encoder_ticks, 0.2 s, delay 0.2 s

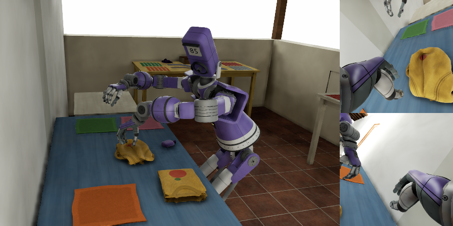R joints 101 62 -63 108 85 -28 -3, 602 -131 1052, 45 41 -79, 55 57 61, 24, tips 15 28 124, 21 66 126, 4 66 125, -13 67 122. L joints 138 54 -113 108 91 -42 10, 539 143 933, 0 0 -100, -71 70 0, 36, tips 15 -22 125, 21 -72 125, 4 -72 125, -13 -73 122. Torso joints 370. Base. Camera 746 1501 1560, -27 -91 -32, -96 27 5
3198,2749,1334,3277,3018,1734,2009,24,15,28,124,21,66,126,4,66,125,-13,67,122,3616,2664,766,3279,3079,1568,2160,36,15,-22,125,21,-72,125,4,-72,125,-13,-73,122,370,0,0,2048

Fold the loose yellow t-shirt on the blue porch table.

3197,2749,1335,3278,3031,1727,2020,24,15,27,124,21,66,125,4,66,126,-13,67,122,3616,2664,766,3279,3079,1568,2160,35,15,-22,125,21,-72,125,4,-72,125,-13,-73,122,370,0,0,2048
